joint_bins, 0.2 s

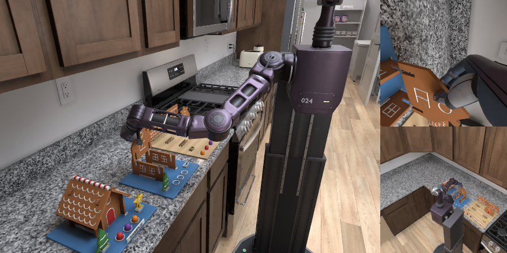R joints 56 25 81 69 -88 -68 -12, 215 -658 1078, -68 11 -73, 1 -99 -15, 3, tips 13 31 104, 17 47 106, 3 45 105, -10 42 102, -23 42 92. Torso joints 845. Base. Camera 1054 -219 1544, -88 -23 -41, -24 97 -1

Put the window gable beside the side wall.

124 129 130 123 129 130 133 0 128 128 128 128 128 128 128 128 128 128 128 128 128 128 128 128 128 128 128
